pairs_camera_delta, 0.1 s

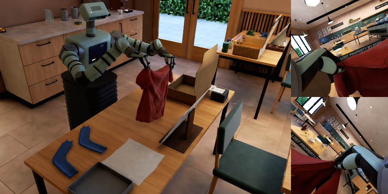R 12 -162 1308, 42 89 17, 71 -21 -67, 0, tips 11 35 105, 18 43 106, 2 44 105. L 167 -194 1551, 10 99 -6, -85 12 51, 0, tips 11 -34 105, 18 -41 105, 3 -40 106. Base. Camera 968, 2 -87 -50

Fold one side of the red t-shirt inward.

R: position x=+11 y=+2 z=-7 rotation rx=-0.3 ry=+0.5 rz=-0.9 grip=+1 thumb thumb_x=+7 thumb_y=+38 thumb_z=-22 index index_x=-3 index_y=-24 index_z=-14 middle middle_x=+2 middle_y=-12 middle_z=-7 | L: position x=+15 y=-23 z=-14 rotation rx=+4.0 ry=+2.3 rz=-5.7 thumb thumb_x=+7 thumb_y=-36 thumb_z=-22 index index_x=-5 index_y=+25 index_z=-15 middle middle_x=+1 middle_y=+13 middle_z=-8 | base forward=+0 left=+0 turn_left=+0.0
